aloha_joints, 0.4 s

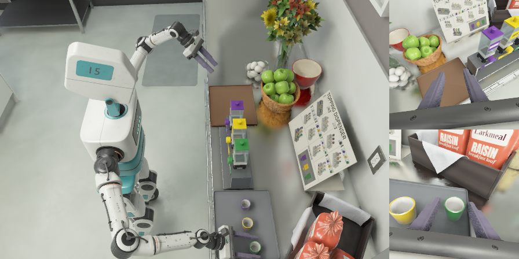R joints 85 73 -112 89 2 -15 95, 650 -476 949, 89 0 -45, -1 -100 -1, 68. L joints 89 78 -49 111 94 -82 14, 499 337 1241, 67 -27 -69, -37 -93 0, 45. Torso joints 398. Base. Camera 442 -866 2283, -3 61 -79, 100 0 -4
[1.559, 1.354, -0.858, 1.937, 1.649, -1.438, 0.240, 0.35, 1.475, 1.270, -1.954, 1.547, 0.039, -0.260, 1.652, 0.53, 0.398, 0.000, 0.000, 0.000]

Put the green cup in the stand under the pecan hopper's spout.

[1.558, 1.354, -0.858, 1.937, 1.649, -1.438, 0.240, 0.35, 1.475, 1.270, -1.954, 1.548, 0.039, -0.260, 1.652, 0.34, 0.398, 0.000, 0.000, 0.000]
